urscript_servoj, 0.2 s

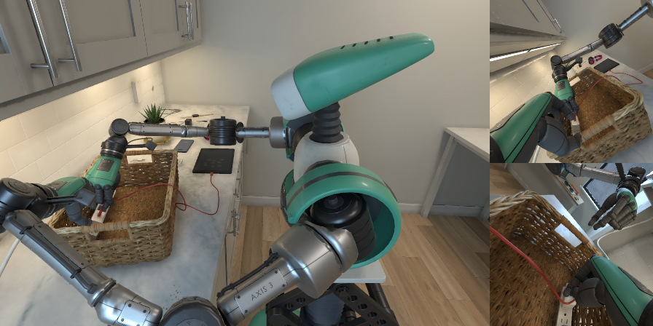R joints 87 16 -65 55 102 -74 -64, 617 7 1020, 16 10 -98, -8 99 8, 0, tips 9 52 120, 19 37 119, 6 45 63, -10 43 57, -22 42 51. L joints 73 38 -36 75 106 -85 -46, 565 146 1107, 1 -36 -93, -21 91 -35, 16, tips 15 -25 124, 15 -68 125, 6 -44 74, -10 -40 66, -21 -40 59. Torso joints 258. Base. Camera 182 604 1494, 7 -88 -47, -100 -8 1
servoj([1.5235, 0.2780, -1.1424, 0.9563, 1.7770, -1.2867, -1.1088]) # right
rq_move(255) # right
set_thumb([0.009, 0.052, 0.120]) # right
set_index([0.019, 0.037, 0.119]) # right
set_middle([0.006, 0.045, 0.063]) # right
set_ring([-0.010, 0.043, 0.057]) # right
set_little([-0.022, 0.042, 0.051]) # right
servoj([1.2656, 0.6634, -0.6234, 1.3146, 1.8532, -1.4846, -0.7983]) # left
rq_move(213) # left
set_thumb([0.015, -0.025, 0.124]) # left
set_index([0.015, -0.068, 0.125]) # left
set_middle([0.006, -0.044, 0.074]) # left
set_ring([-0.010, -0.040, 0.066]) # left
set_little([-0.021, -0.040, 0.059]) # left
set_torso([0.258])
set_base([0.000, 0.000, 0.0000])

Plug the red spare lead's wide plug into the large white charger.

servoj([1.5356, 0.2772, -1.1367, 0.9582, 1.7772, -1.2972, -1.0990]) # right
rq_move(221) # right
set_thumb([0.015, 0.024, 0.124]) # right
set_index([0.015, 0.067, 0.125]) # right
set_middle([0.006, 0.044, 0.072]) # right
set_ring([-0.010, 0.041, 0.065]) # right
set_little([-0.021, 0.039, 0.059]) # right
servoj([1.2729, 0.6564, -0.6297, 1.2949, 1.8277, -1.4333, -0.6538]) # left
rq_move(246) # left
set_thumb([0.015, -0.034, 0.124]) # left
set_index([0.016, -0.059, 0.125]) # left
set_ring([-0.010, -0.041, 0.066]) # left
set_base([0.000, 0.000, 0.0002])
